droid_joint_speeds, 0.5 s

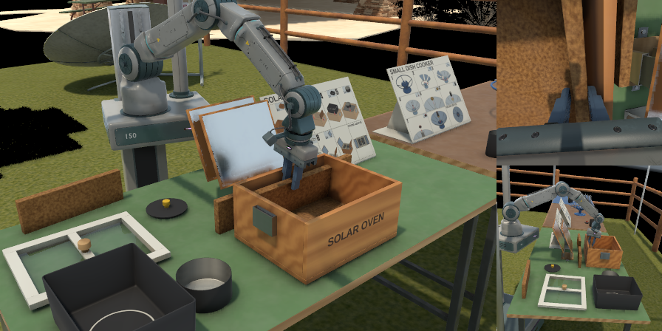R joints -29 58 -3 72 4 60 97, 588 288 125, -15 -5 -99, -93 -32 16, 24. Torso joints 598. Base. Camera 1637 -192 656, -87 30 -39, 33 94 -2

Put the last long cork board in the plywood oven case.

[0.06, -0.28, -0.02, 0.20, -0.01, 0.08, -0.07, 0.69, 0.000, 0.000, 0.000, 0.000]
